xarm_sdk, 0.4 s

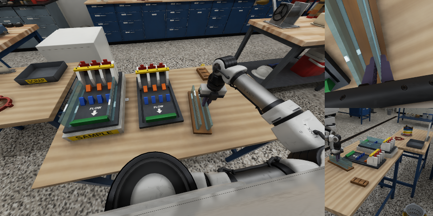R 578 -313 64, 1 0 -100, -23 -97 0, 10. Base. Head -10 52. Camera 244 -14 510, 61 -11 -78, -18 -98 0
arm.set_servo_cartesian([578.2, -312.6, 63.9, -179.9, -0.5, -13.5])
arm.set_gripper_position(74)
base.move(0.0, 0.0, 0.0)
head.move(-10.4, 51.5)

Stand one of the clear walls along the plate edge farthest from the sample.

arm.set_servo_cartesian([578.1, -312.6, 78.8, -179.9, -0.5, -13.5])
arm.set_gripper_position(4)
base.move(0.1, -0.1, 0.0)
